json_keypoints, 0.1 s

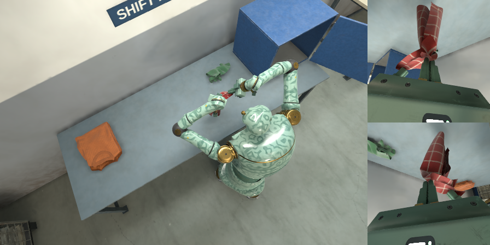R 430 -18 359, 48 41 -77, -78 61 -16, 2. L 431 86 361, 49 -31 -81, 74 64 20, 2. Base. Camera -107 479 1547, 39 -9 -92, -47 -87 -11
{"right": {"points": [371.8, -67.4, 451.3, 438.2, -24.3, 360.4, 421.4, -11.3, 356.9]}, "left": {"points": [372.1, 123.3, 458.4, 439.6, 92.9, 363.3, 423.2, 78.7, 358.8]}, "base": [0.0, 0.0, 0.000]}

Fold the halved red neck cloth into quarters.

{"right": {"points": [371.7, -67.5, 451.4, 437.5, -24.2, 360.3, 422.0, -12.1, 357.1]}, "left": {"points": [372.0, 123.5, 458.5, 438.8, 92.6, 363.2, 424.0, 79.7, 359.1]}, "base": [0.0, 0.1, 0.000]}
